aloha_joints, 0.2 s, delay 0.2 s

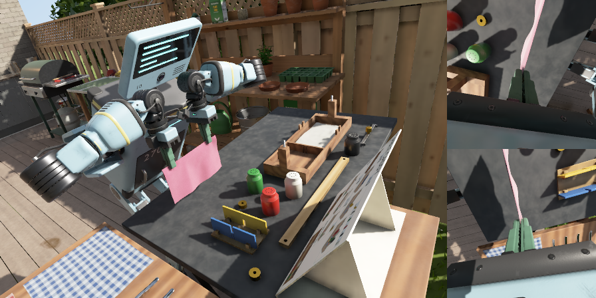R joints 141 42 -75 129 112 -102 0, 371 -154 1001, 10 0 -100, 100 0 10, 2. L joints 141 17 -77 114 109 -100 11, 374 20 1004, 8 1 -100, -100 -1 -8, 2. Torso joints 312. Base. Camera 1029 -594 1425, -61 64 -47, 77 62 -17
[2.459, 0.291, -1.342, 1.991, 1.898, -1.751, 0.195, 0.02, 2.458, 0.729, -1.315, 2.247, 1.949, -1.776, 0.001, 0.02, 0.312, 0.000, 0.000, 0.000]

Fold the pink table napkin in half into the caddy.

[2.459, 0.292, -1.342, 1.992, 1.898, -1.752, 0.194, 0.00, 2.459, 0.728, -1.315, 2.247, 1.949, -1.776, 0.002, 0.00, 0.312, 0.000, 0.051, 0.000]
